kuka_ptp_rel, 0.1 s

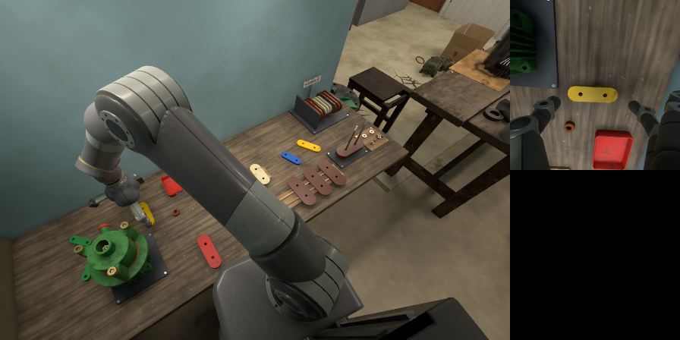R joints -32 47 8 93 -21 46 20, 529 365 64, 1 0 -100, 98 21 1, 122, tips 0 -74 176, 30 123 158, 0 72 178, -30 125 157. Torso joints 794. Base. Head -23 55. Camera 7 129 852, 53 -22 -82, -39 -92 0

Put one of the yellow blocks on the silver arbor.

PTP_REL {A1 -0.08, A2 0.86, A3 -0.13, A4 -0.08, A5 0.13, A6 -0.89, A7 0.34}
GRIP(122.7)
